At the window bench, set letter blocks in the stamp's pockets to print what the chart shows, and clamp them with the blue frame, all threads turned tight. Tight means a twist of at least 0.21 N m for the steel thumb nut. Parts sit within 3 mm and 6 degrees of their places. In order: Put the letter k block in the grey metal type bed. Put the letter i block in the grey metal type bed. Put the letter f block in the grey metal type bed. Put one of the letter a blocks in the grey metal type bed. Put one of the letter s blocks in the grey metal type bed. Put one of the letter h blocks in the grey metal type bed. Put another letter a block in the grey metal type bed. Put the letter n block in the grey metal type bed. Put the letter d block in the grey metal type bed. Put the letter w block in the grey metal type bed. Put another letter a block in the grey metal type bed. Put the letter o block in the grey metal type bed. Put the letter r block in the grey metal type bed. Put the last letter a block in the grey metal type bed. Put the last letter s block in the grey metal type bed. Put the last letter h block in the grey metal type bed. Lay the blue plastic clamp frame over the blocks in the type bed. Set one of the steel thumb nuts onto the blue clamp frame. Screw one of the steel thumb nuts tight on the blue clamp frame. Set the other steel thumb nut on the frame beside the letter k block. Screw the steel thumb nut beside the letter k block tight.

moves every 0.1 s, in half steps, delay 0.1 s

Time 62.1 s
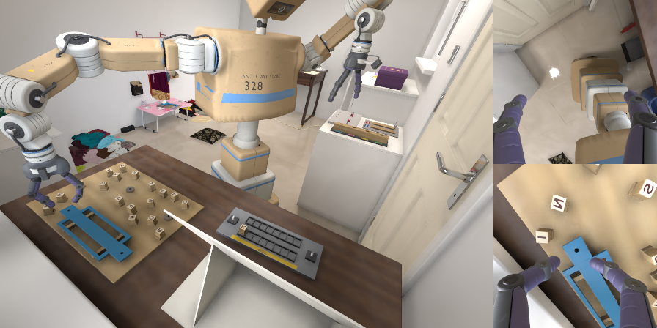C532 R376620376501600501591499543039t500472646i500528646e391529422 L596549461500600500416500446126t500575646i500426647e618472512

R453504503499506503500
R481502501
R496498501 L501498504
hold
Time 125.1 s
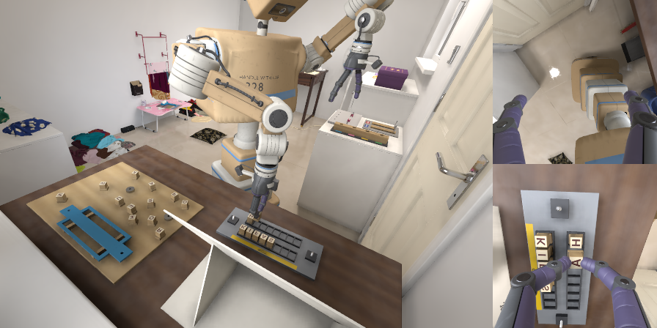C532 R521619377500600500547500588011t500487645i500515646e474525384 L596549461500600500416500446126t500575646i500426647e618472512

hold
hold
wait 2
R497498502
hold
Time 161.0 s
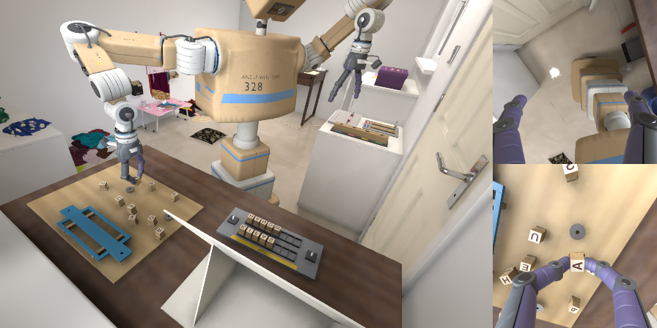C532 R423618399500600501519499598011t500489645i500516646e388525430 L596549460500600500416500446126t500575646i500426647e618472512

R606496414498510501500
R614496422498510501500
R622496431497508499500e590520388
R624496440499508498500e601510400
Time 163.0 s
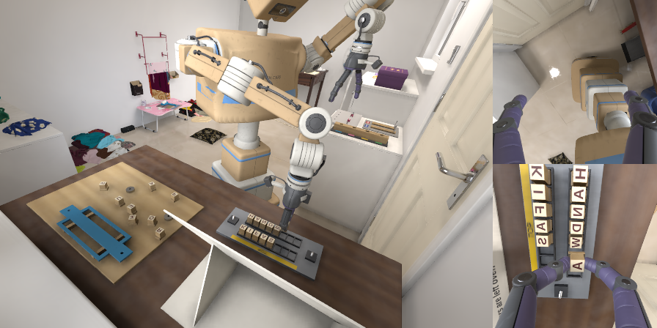C532 R541619366499600501546500589011t500489645i500516646e499530396 L596549461500600500416500446126t500575646i500426647e618472512

hold
R497498502497500499500
Rt500527484i500457471
hold
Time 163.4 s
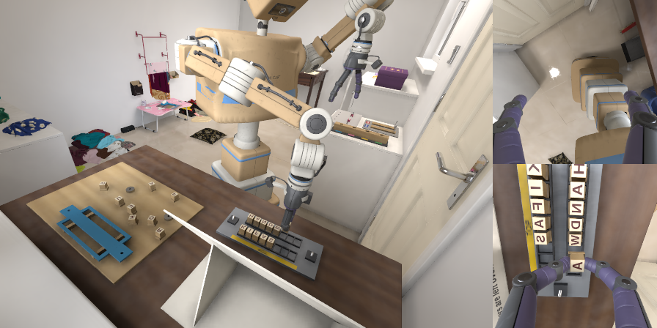C532 R541619366500600500546500589011t500489645i500516646e499530396 L596549461500600500416500446126t500575646i500426647e618472512

R495496503
hold
R494498502503500498500
R492500498508500494500
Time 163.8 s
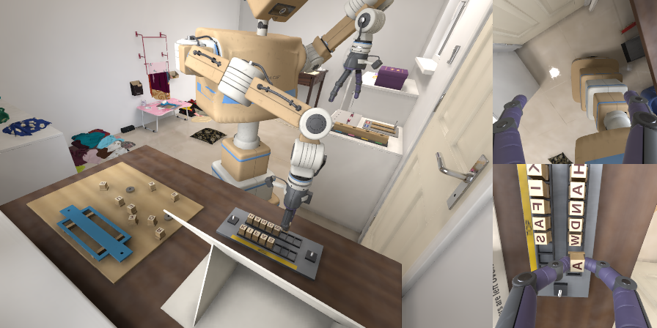C532 R541619366500600500546500589011t500489645i500516646e499530396 L596549461500600500416500446126t500575646i500426647e618472512

R492504498508500494500
R493512500505500497500
R495518503
R495522503
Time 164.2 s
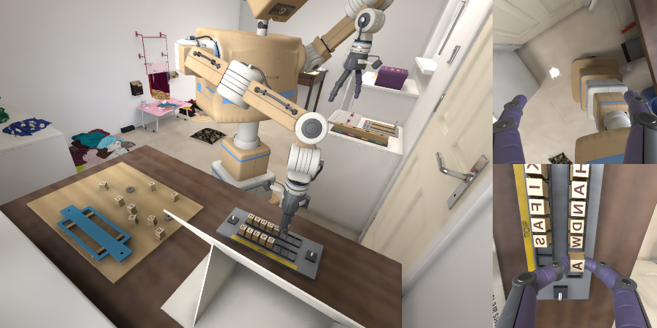C532 R540621365503600505546495588011t500489645i500516646e498532396 L596549461500600500416500446126t500575646i500426647e618472512

R498518504
R496514505
R495508503
R495506503
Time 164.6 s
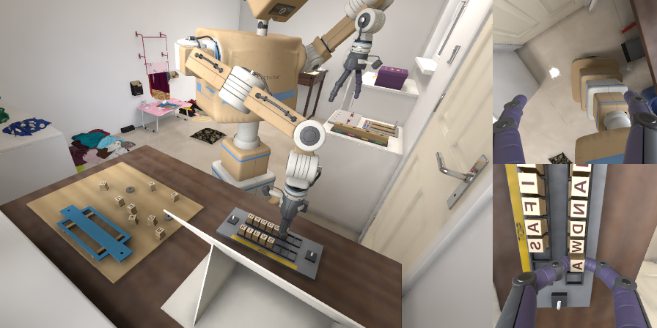C532 R540625366503600505546495588011t500489645i500516646e499535397 L596549461500600500416500446126t500575646i500426647e618472512

R497506502
R498506504
hold
hold
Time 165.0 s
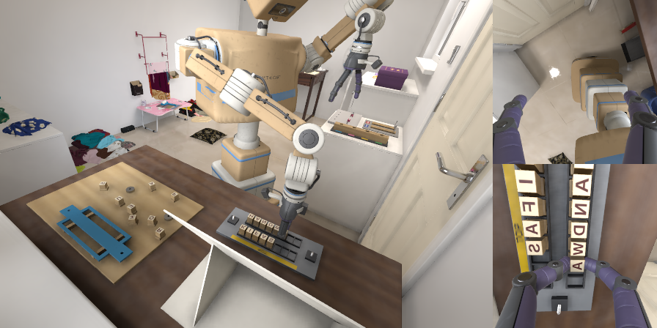C532 R540627365503600504546495588011t500489645i500516646e500537398 L596549461500600500416500446126t500575646i500426647e618472512

hold
Rt500514493i500475488
Rt500500499i500499500
Rt500498500i500502500
R495498503t500497500i500504500
R495496503t500488501i500510500
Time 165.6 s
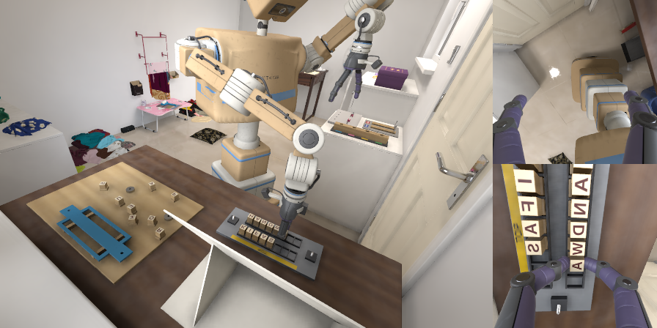C532 R540627365503600504546495588016t500486645i500519647e500537397 L596549461500600500416500446126t500575646i500426647e618472512

R495494503t500485501i500511500
R495486503495500503500t500490500i500506500
R492476506492502506500
R477462509493506505500
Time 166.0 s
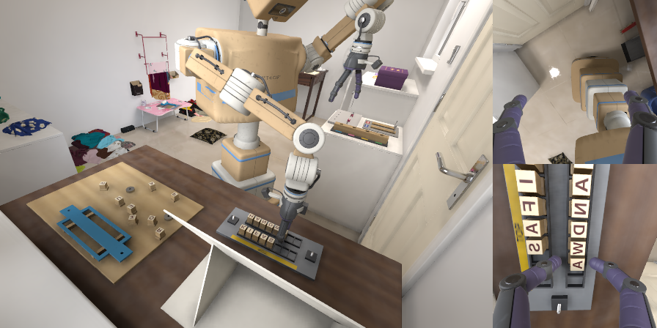C532 R540626365502600503546496589038t500473646i500528647e500536397 L596549461500600500416500446126t500575646i500426647e618472512

R456454510497510502500
R429462512498518501500e409466448
R402478516500526500500e389470450
R381492521502532499500e376482456
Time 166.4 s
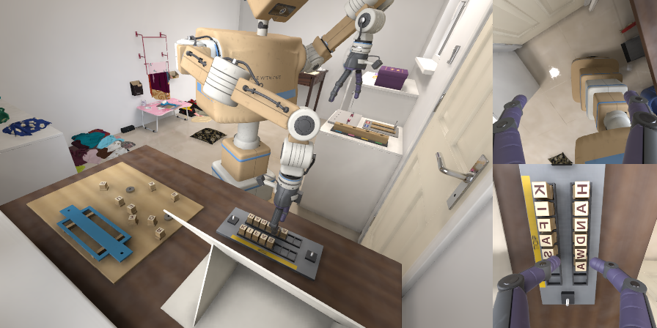C532 R532619367500600499553501585039t500472646i500528647e487529389 L596549461500600500416500446126t500575646i500426647e618472513

R368494522502536499500e369480468
R364502525503536501500e374488482
R364500525503536501500
R364500525504538502500
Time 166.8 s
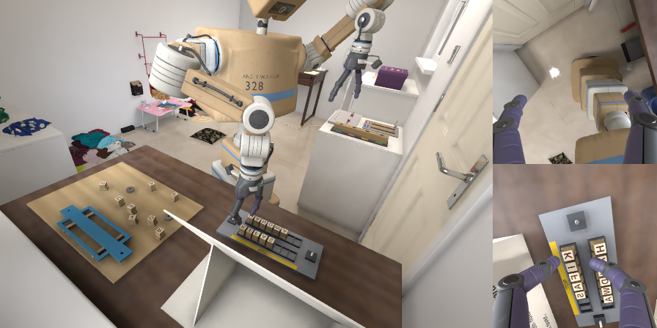C532 R507618371501600498571501570039t500472646i500528647e460524382 L596549461500600500416500446126t500575646i500426647e618472512

R363498523504538502500
R363498523503538501500
R368498522501536502500
R369498524501536502500
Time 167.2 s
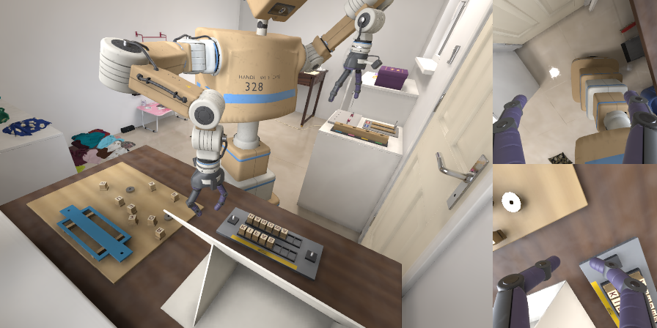C532 R476618376501600499589499546039t500472646i500528647e426526389 L596549461500600500416500446126t500575646i500426647e618472512

R369498524501536502500
R369498524501536502500
R368498522501536502500
R368498522501536502500
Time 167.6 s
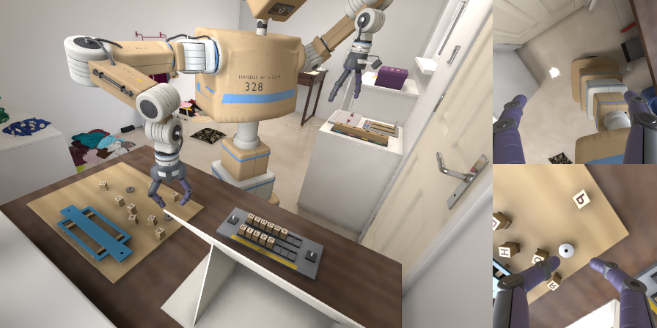C532 R448618381500600500598500521039t500472646i500528647e403529406 L596549461500600500416500446126t500575646i500426647e618472512

R373498523501536502500
R386498522500532500500
R405498516498526501500e462498565
R429500512499520503500e478488539
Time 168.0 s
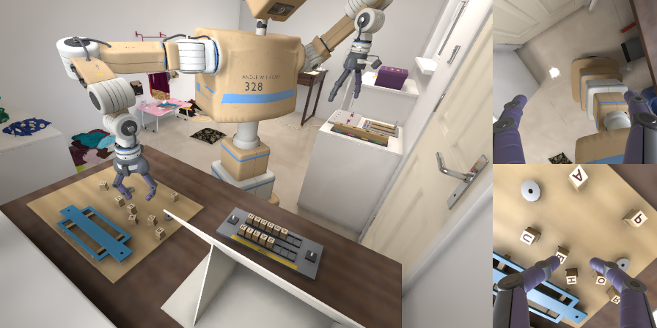C532 R426618385501600500600499500039t500472646i500528647e392531421 L596549461500600500416500446126t500575646i500426647e618472512

R457500508499512503500e490484517
R482500505
hold
hold
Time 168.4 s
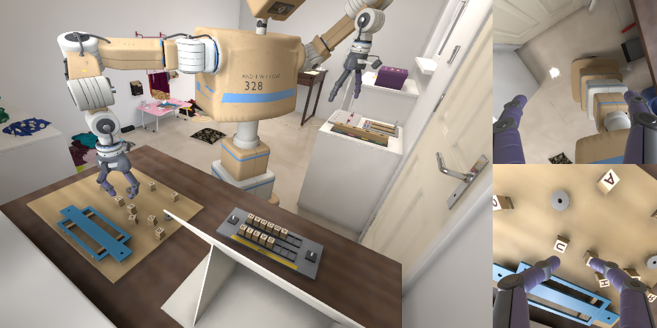C532 R415619386500600500599500490039t500472646i500528647e389528427 L596549461500600500416500446126t500575646i500426647e618472512

hold
B503502501
B511506501
B522511500
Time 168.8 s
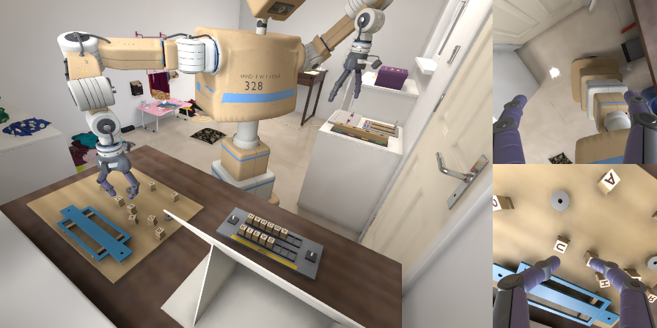C532 R416619386500600500600500490039t500472646i500528647e391529426 L596548461500600500416500446126t500575646i500426647e620472511

R504496499 B532517499
B539521500
B542522500
B539520500
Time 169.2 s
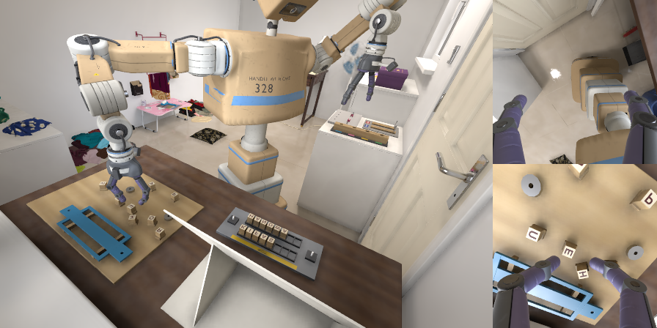C532 R427619380500600500600500490039t500472646i500528647e401529420 L608549454500600500416500446126t500575646i500426647e631472505

B534518500
B524513500
B513507500
hold
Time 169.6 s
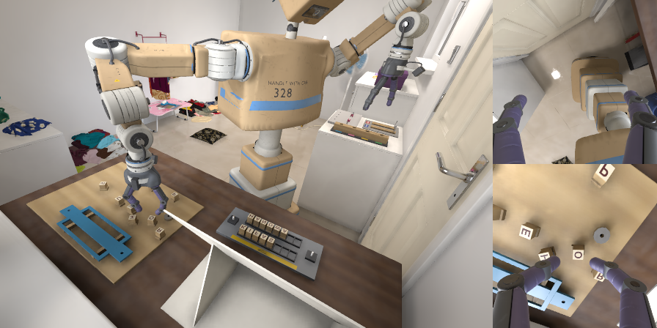C532 R441619372500600500599500490039t500472646i500528647e414529413 L622549446500600500416500446126t500575646i500426647e644471498

hold
hold
hold
hold
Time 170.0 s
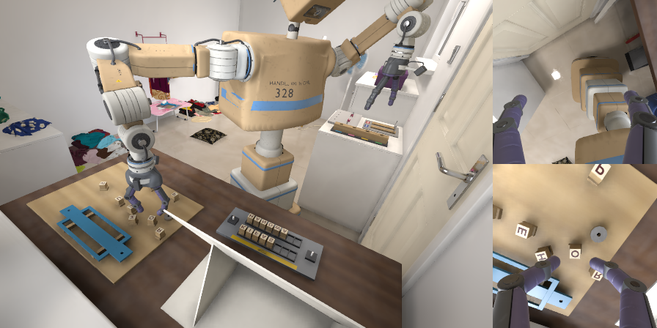C532 R442619371500600500599500490039t500472646i500528647e416529412 L622548446500600500416500446126t500575646i500426647e645471497

hold
hold
hold
hold
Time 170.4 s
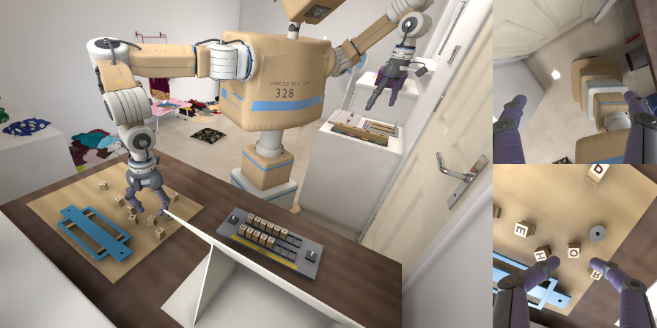C532 R442619371500600500600500490039t500472646i500528647e416529412 L622549446500600500416500446126t500575646i500426647e645472497

hold
R501510504
R501524504
R499532503
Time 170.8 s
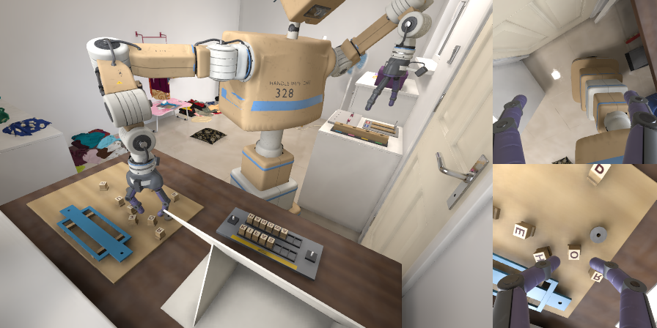C532 R442622372500600500599500490039t500472646i500528647e416529411 L622549446500600500416500446126t500575646i500426647e645472497

R499532503
R499524503
R499512503
R501502502
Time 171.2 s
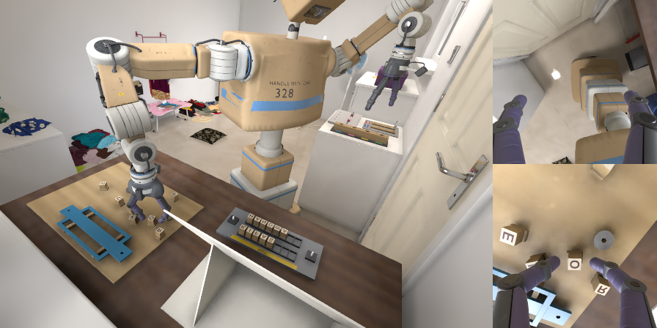C532 R442628372500600500600500490039t500472646i500528647e417529409 L622549446500600500416500446126t500575646i500426647e645472497

hold
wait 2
Rt500504500i500495500
hold
Rt500504500i500495500
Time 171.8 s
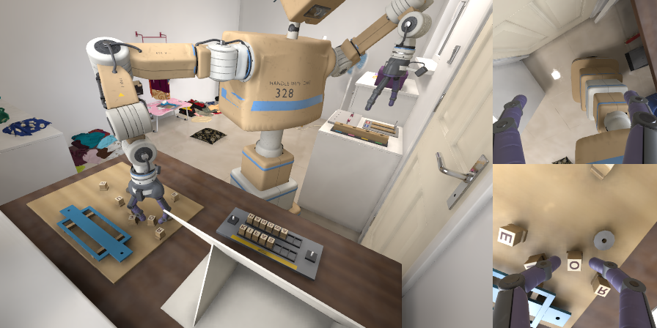C532 R442628372500600500600500490032t500475646i500524647e417529409 L622549446500600500416500446126t500575646i500426647e645472497

Rt500504500i500495500
Ri500495500
Rt500504500i500495500
Rt500504501i500495500
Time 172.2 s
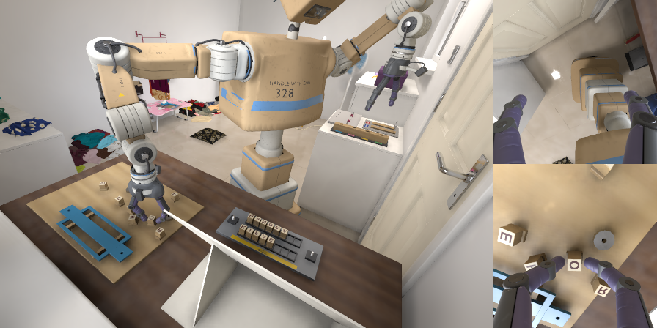C532 R442628372500600500599500490022t500480645i500519647e417529409 L622549446500600500416500446126t500575646i500426647e645472497

Ri500495500
Rt500504500i500495500
Rt500506500i500495500
Rt500506498i500492497
R499498503t500517492i500475487
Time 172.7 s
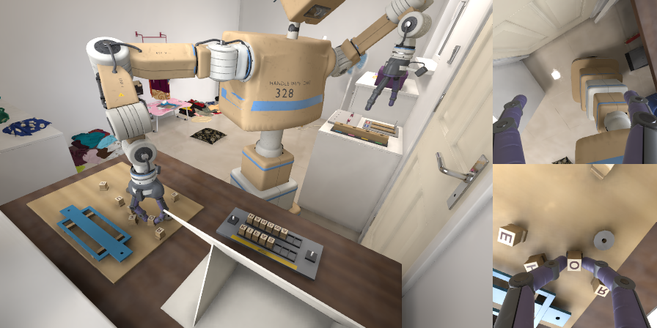C532 R442628372500600500599500490014t500484647i500515647e417529409 L622549446500600500416500446126t500575646i500426647e645472497

Rt500527485i500461475
Rt500530482i500458471
Ri500458471
Rt500529483
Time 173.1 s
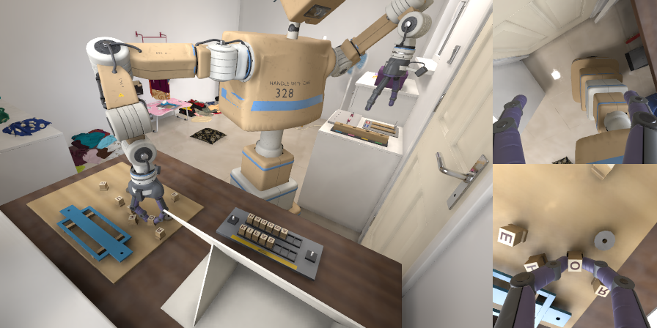C532 R442628372500600500599500490011t500486645i500514646e417529409 L622549446500600500416500446126t500575646i500426647e645472497

hold
Rt500528484
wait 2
R499496503
hold
R501490502
R501480502
R506466501500498500500
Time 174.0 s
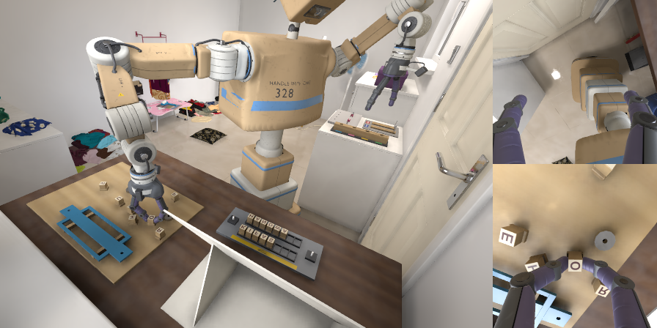C532 R442627372500600500600500490011t500486645i500514646e416529410 L622549446500600500416500446126t500575646i500426647e645472497

R514450500500496500500
R535452495500488500500
R562468492500478500500
R590486487500466500500
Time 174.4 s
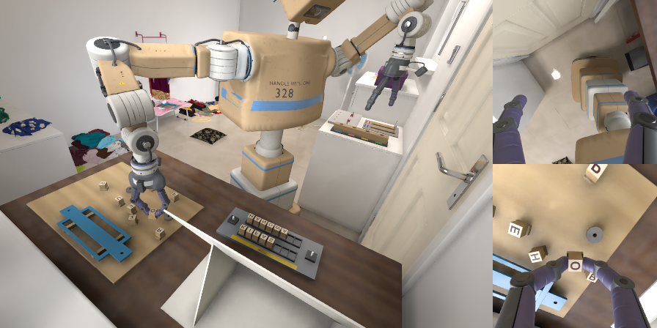C532 R447619371500600500600500496011t500486645i500514646e418528408 L622549446500600500416500446126t500575646i500426647e645472497

R612494484500458500500
R627496481500452500500
R633496479500452500500
R632496480500452500500
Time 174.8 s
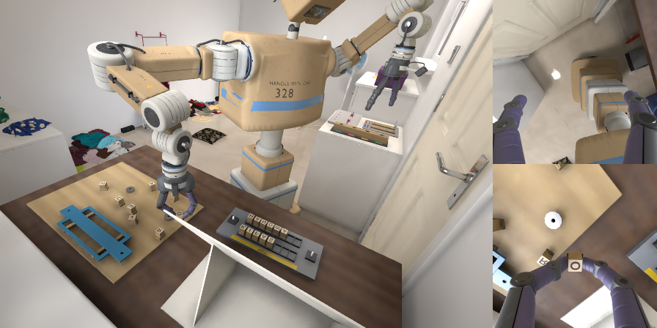C532 R470618366500600500596500526011t500486645i500514646e431529389 L622549445500600500416500446126t500575646i500426647e645472497

R632496480502452499500e607500415
R633496482502452499500e620486423
R629496480499452498500e625472434
R633496479499450498500e633476446
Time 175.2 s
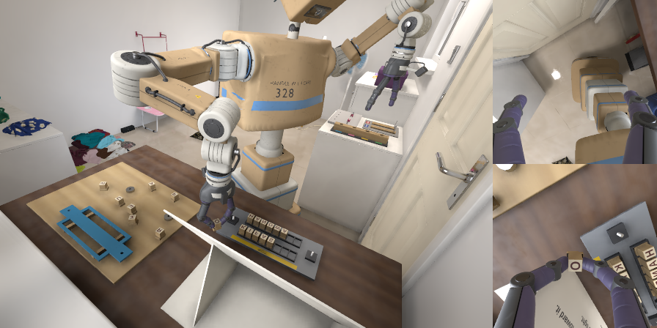C532 R494618362500600501584500554011t500486645i500514646e448529376 L622549446500600500416500446126t500575646i500426647e645471497

R628496478497452499500e629488463
R625496481499454498500
R608500485499460498500
R583502490499470498500i500457470
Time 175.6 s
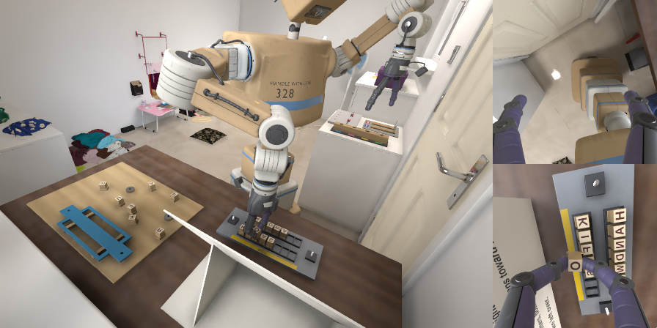C532 R523618356500600501558500581011t500486645i500514646e479525367 L623549446500600500416500446126t500575646i500426647e645471497

R557504495499478498500
R529504497497488499500
R512500499
hold
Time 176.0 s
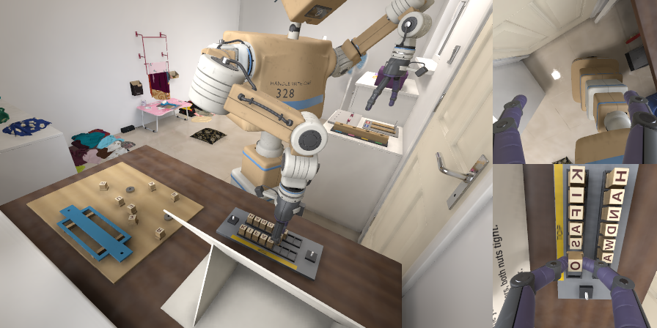C532 R534619355500600500546500589011t500486645i500514646e488526367 L623549446500600500416500446126t500575646i500426647e645471497

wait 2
R499498503
hold
R498498504
hold
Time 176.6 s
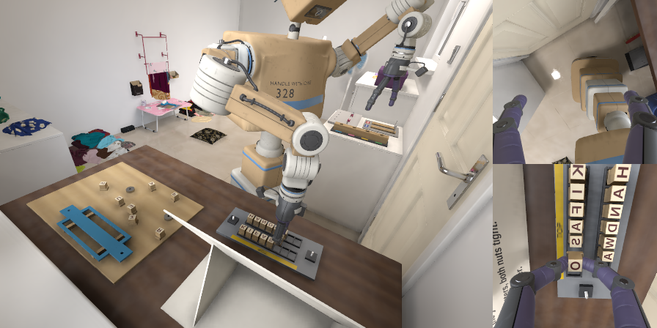C532 R534619355500600500547500588011t500486645i500514646e488526367 L622549446500600500416500446126t500575646i500426647e645471497

hold
hold
R500508500504500499500
R500518500506502498500
R500524500506502498500
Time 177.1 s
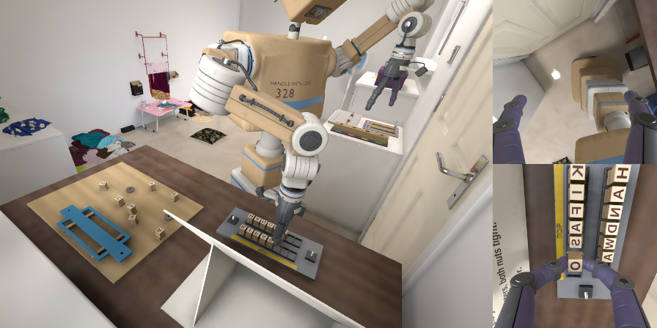C532 R534620355500600501547499588011t500486645i500514646e488527367 L622549446500600500416500446126t500575646i500426647e645471497

R498522501
R499516503
R499510503
R499506503
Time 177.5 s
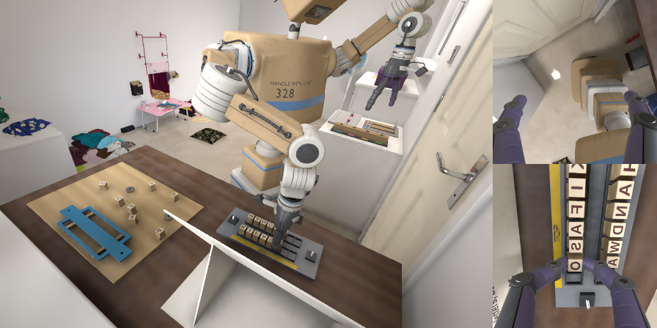C532 R534625355501600503547496588011t500486645i500514646e489530367 L622549446500600500416500446126t500575646i500426647e645471497

R498506501
R498504501
R499504503
hold
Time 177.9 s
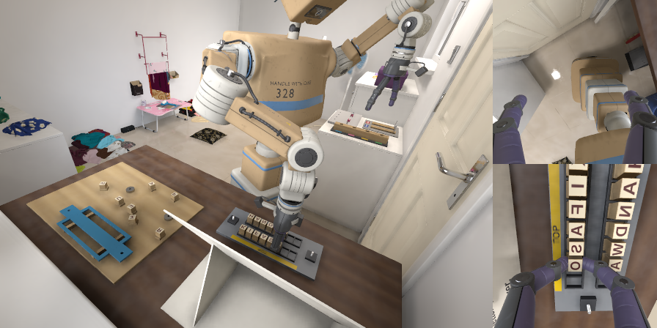C532 R534627354501600503547497588011t500486645i500514646e489531367 L622549446500600500416500446126t500575646i500426647e645471497

hold
Rt500521489i500465479
R499498503500498500500t500508497i500487495
Rt500499500i500501500
R499498503500500500500t500497500i500503500
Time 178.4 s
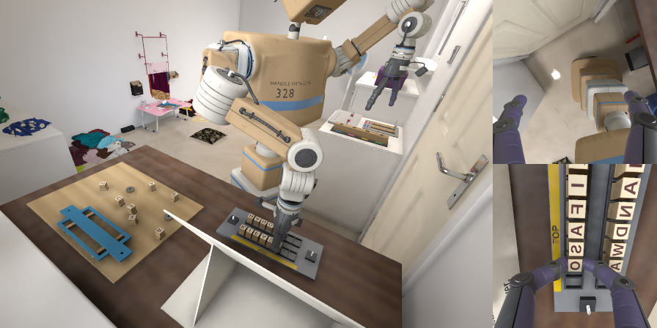C532 R534627355501600503547497588013t500485645i500515646e489531367 L622549446500600500416500446126t500575646i500426647e645471497

Rt500496500i500504500
R498494501t500488500i500512500
R497486502497500502500
R496476505494500502500t500493500i500508500
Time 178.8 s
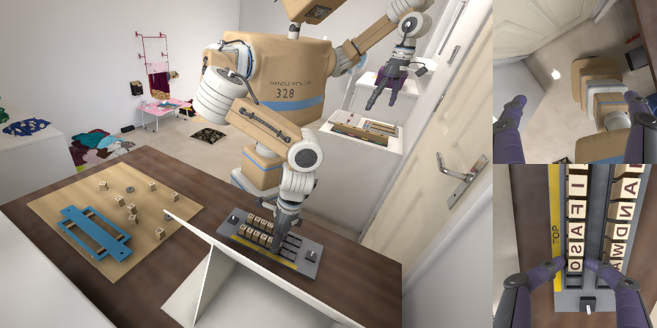C532 R534626355500600503547498588034t500474646i500525647e489531367 L622549446500600500416500446126t500575646i500426647e645471497

R486468512494500502500i500503500
R467464520
R437474531
R411486539e413488504
